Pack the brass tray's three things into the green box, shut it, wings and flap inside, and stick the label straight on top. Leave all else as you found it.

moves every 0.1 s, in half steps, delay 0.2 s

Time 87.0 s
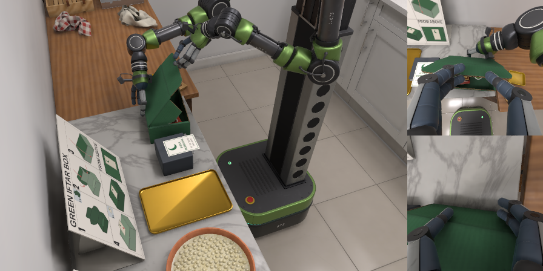C546 R437737522489596474463521590080t500451645i512548646m488548646e511665590 L478686527431571482476501597036t500527646i512474647m488474646e599673501

L530548507
L521548508
L516550505m500499502
R503500501500498500500 L510552505
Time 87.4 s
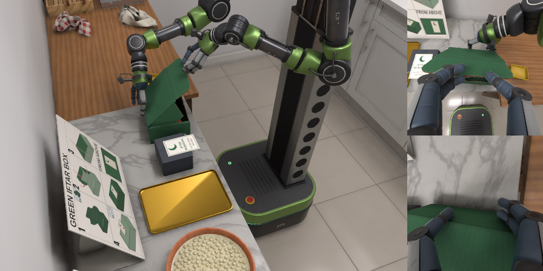C546 R437737522489596474463520591080t500451645i512548646m488548646e511665590 L485693529432571482476501597035t500527646i512474647m488475646e607671498

L508556504
L501558504m500498503
R505498503 L499554503
R507478502 L496548501502502499500m500497502
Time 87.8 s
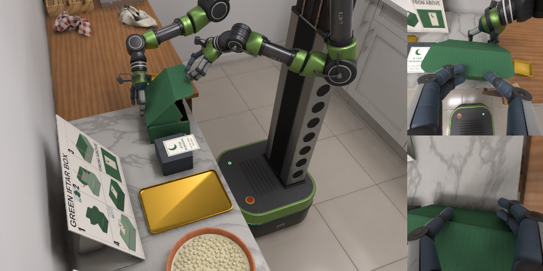C546 R436737522489596474462520590080t500451645i512548646m488548646e510664590 L488702529432571482476501597035t500527646i512474647m488475646e611670496

R511454503503500501500 L493542498503502497500m500498501
R524436503511502507500 L493534498
R539434504521506512500 L496526499503500495500m500498500
R551440502526510517500 L498520501501500496500
